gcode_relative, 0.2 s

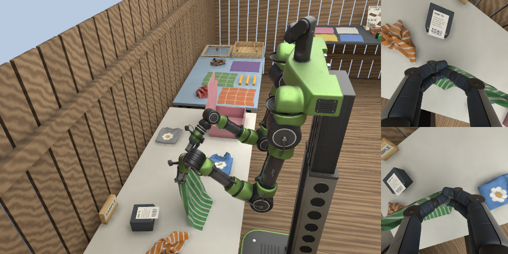R 531 -40 279, 38 0 -92, -37 -92 -15, 0, tips 0 -3 141, 12 5 143, -12 6 144. L 535 173 280, 38 0 -92, 36 -92 15, 0, tips 0 1 140, 12 -3 143, -12 -3 143. Base. Camera 152 1161 1299, 24 -79 -56, -97 -24 -7

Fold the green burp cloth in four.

T1 G91 G1 X17.4 Y-10.5 Z13.6 A0.1 B-1.2 C-0.6 S0.0
T2 G91 G1 X16.3 Y-7.6 Z13.7 A-0.3 B-1.3 C0.7 S0.0
